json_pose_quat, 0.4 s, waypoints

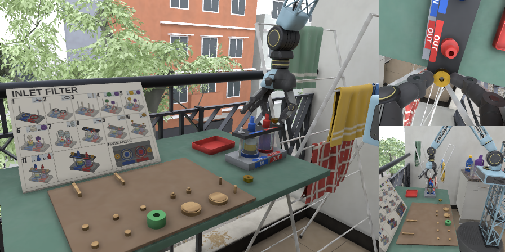R 648 -79 148, -1 0 -100, 95 31 -1, 23, tips 0 -25 175, 30 120 161, 0 22 178, -30 118 163. Base. Camera -64 698 386, 83 -48 -27, -50 -87 2
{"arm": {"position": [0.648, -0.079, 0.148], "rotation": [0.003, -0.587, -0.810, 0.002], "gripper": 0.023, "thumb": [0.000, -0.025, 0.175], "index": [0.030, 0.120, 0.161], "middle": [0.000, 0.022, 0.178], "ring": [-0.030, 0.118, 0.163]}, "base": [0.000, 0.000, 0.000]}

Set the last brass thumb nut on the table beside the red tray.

{"arm": {"position": [0.648, -0.079, 0.152], "gripper": 0.008, "thumb": [0.000, -0.015, 0.172], "index": [0.030, 0.109, 0.170], "middle": [0.000, 0.005, 0.172], "ring": [-0.030, 0.108, 0.169]}}
